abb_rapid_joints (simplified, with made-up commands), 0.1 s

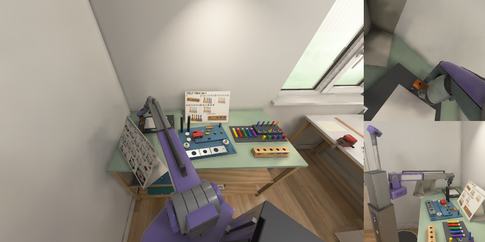R joints 27 84 320 37 -75 -81, 823 -273 892, 0 0 -100, 68 73 0, 0, tips 15 39 122, 15 65 123, 7 32 71, -8 28 64, -17 31 57. Torso joints 683. Base. Head -49 44. Camera 11 108 1667, 48 -54 -69, -75 -66 0
MoveAbsJ [27.2,83.6,320.3,36.7,-75.4,-81.0], v10, fine, tool0;
g_MoveTo 0.0;
Set_thumb [15.4,39.3,122.3];
Set_index [15.4,64.7,122.6];
Set_middle [7.0,32.4,71.1];
Set_ring [-7.8,28.5,64.2];
Set_little [-17.2,30.9,56.7];
Set_torso [682.7];
Set_base [0.0,0.0,0.0];
Set_head [-48.5,43.5];

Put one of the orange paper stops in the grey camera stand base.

MoveAbsJ [27.2,83.5,320.6,36.7,-75.3,-81.0], v20, fine, tool0;
Set_thumb [17.5,56.7,115.1];
Set_index [17.5,49.7,118.8];
Set_middle [7.0,32.3,70.7];
Set_ring [-8.1,28.4,63.6];
Set_little [-16.3,30.8,58.0];
Set_base [0.2,0.1,0.0];
